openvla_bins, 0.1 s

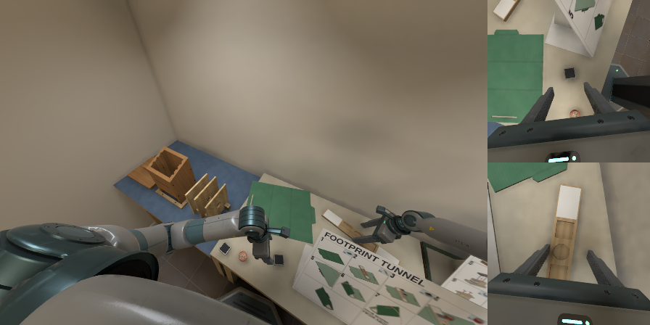R 559 337 780, -20 51 84, 74 -48 47, 94. L 100 342 638, 29 68 67, -7 72 -69, 76. Base. Camera 813, 0 -70 -72

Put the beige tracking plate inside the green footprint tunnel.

128 128 128 128 128 128 108 128 128 128 128 128 128 152 128 128 128
